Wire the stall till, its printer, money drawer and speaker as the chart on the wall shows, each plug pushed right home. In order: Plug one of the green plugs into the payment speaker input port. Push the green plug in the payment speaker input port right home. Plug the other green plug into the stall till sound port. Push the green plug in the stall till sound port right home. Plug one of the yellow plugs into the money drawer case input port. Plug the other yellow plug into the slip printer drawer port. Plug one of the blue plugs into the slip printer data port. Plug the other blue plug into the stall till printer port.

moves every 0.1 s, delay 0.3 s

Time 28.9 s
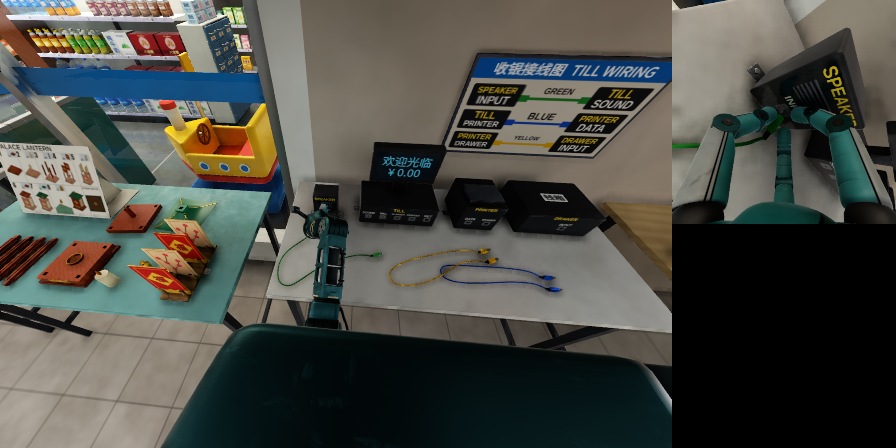C550 R490651384513553584590458512021t500481653i516509653m484509652e492632275 E415550

R499505498501498500500t500506500i495497500m504498500
R499501500t500506499
Rt500505499i495497499m504498500
Rt500502499i498499499m501499499
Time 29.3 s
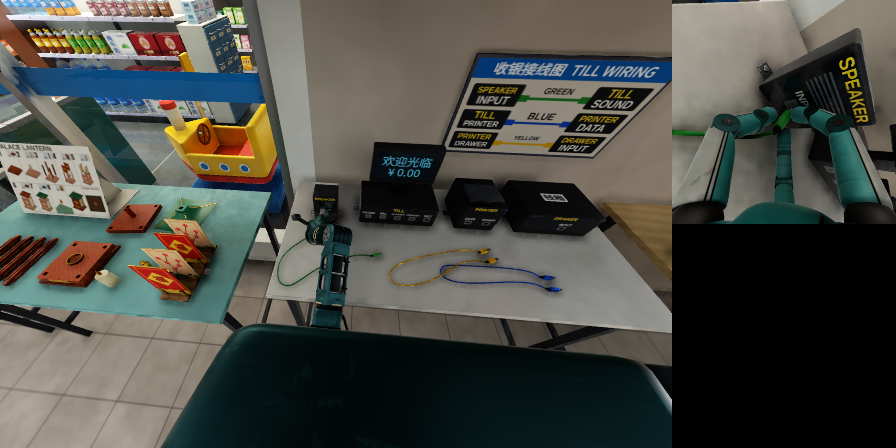C550 R489654382507549587588456517020t500482653i516509653m484509652e492634272 E415550

Rt500508496i489494494m510494494
R500500501t500515492i481489488m519489488
R501500501t500518490i478487484m522487485
R501500502i478487484
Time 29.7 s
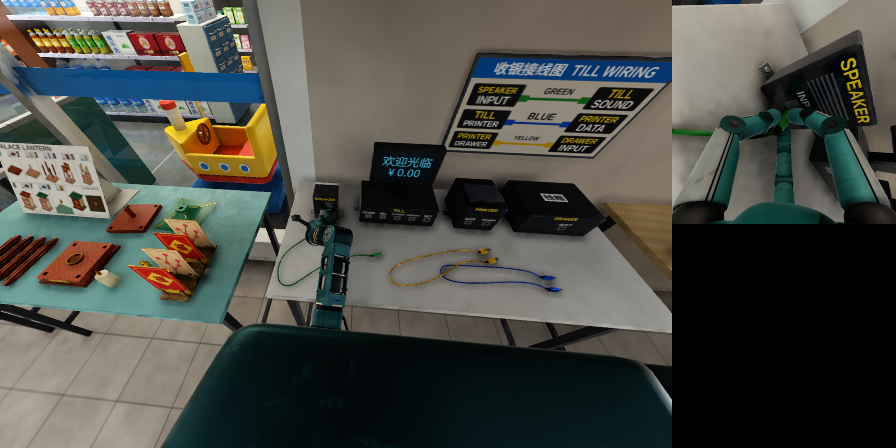C550 R489654382507549587588456518012t500487653i512507653m487508653e493634271 E415550

R501503505i479488485
R501505509t500517490i480489486
R501506511t500518490m522487485
R502507511
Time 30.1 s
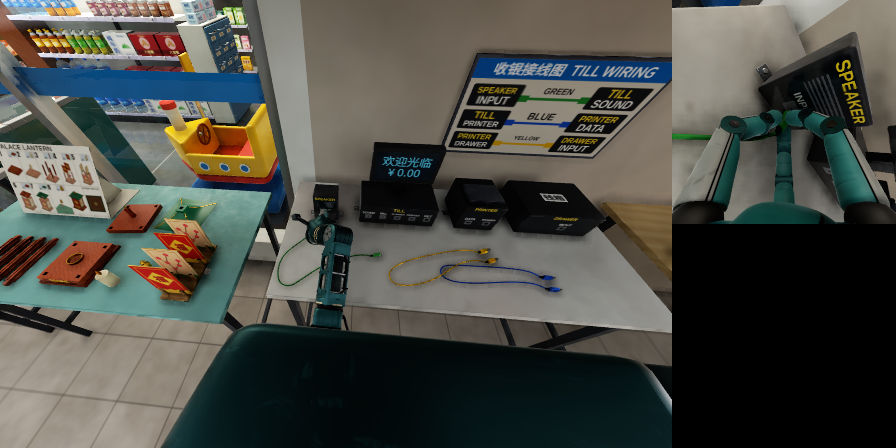C550 R489653383507548587588456517007t500488652i510506651m489507651e493634272 E415550

R502507512t500519489i479488486m523487484
R502507511
R501508510i478487484
hold
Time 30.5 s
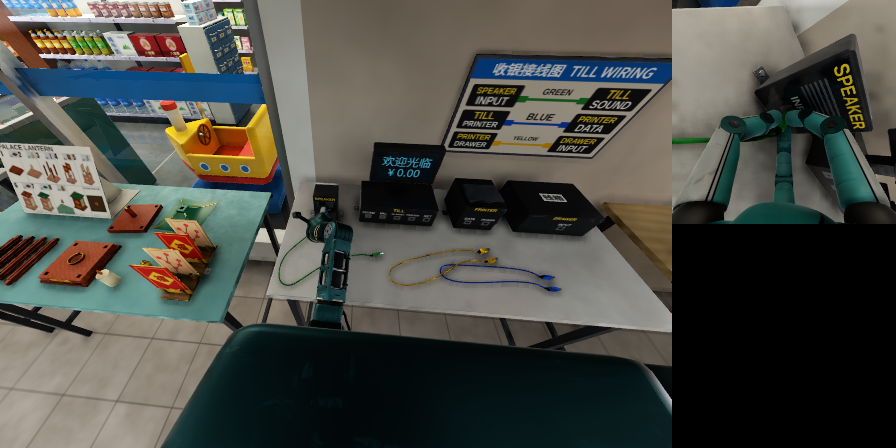C550 R490653386506548588588456517007t500489652i509505651m489507651e493633276 E415550

hold
R500505505t500520488i477487483m524486483
R499502501t500515491i482490488m519489488
R499501500t500505498i493496497m507496497
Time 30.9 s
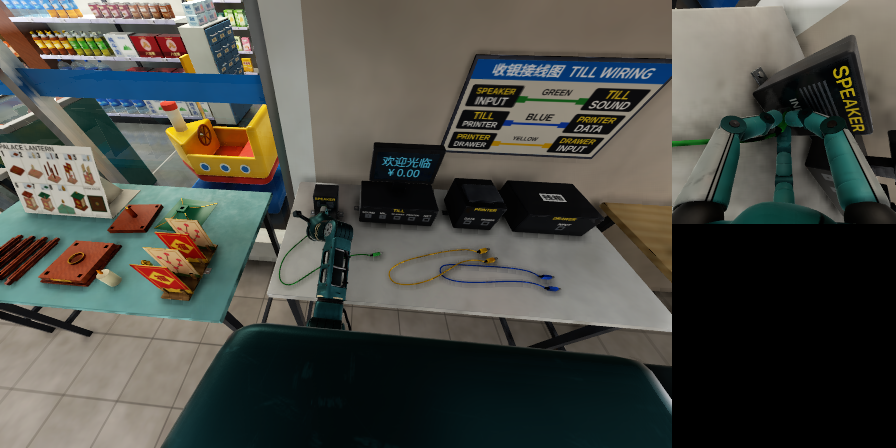C550 R490653387506548588588456517007t500489652i509505650m489507651e493632277 E415550

R499501499t500499500i500500499m499500500
Rt500499500i501501500
R499501499t500498499i502501499m499501499
R499498493m499501499
